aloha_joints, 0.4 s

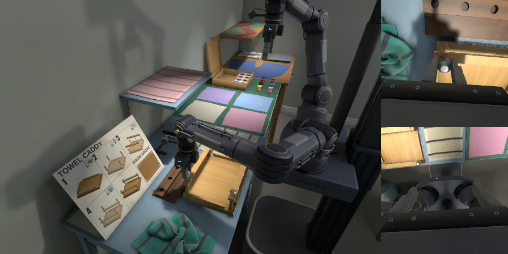R joints -37 20 24 66 -19 114 57, 309 -5 517, 0 0 -100, 0 -100 0, 110. L joints 64 60 78 83 -77 89 16, 488 424 132, 0 -1 -100, 0 -100 1, 24. Torso joints 503. Base. Camera 187 1044 794, 35 -76 -54, -91 -42 0
[1.124, 1.041, 1.369, 1.457, -1.352, 1.546, 0.271, 0.22, -0.654, 0.341, 0.422, 1.144, -0.328, 1.981, 0.989, 1.00, 0.503, 0.000, 0.000, 0.000]

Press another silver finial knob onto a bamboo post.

[1.138, 1.045, 1.363, 1.459, -1.358, 1.535, 0.259, 0.00, -0.654, 0.341, 0.422, 1.144, -0.328, 1.981, 0.990, 1.00, 0.503, 0.000, 0.000, 0.001]
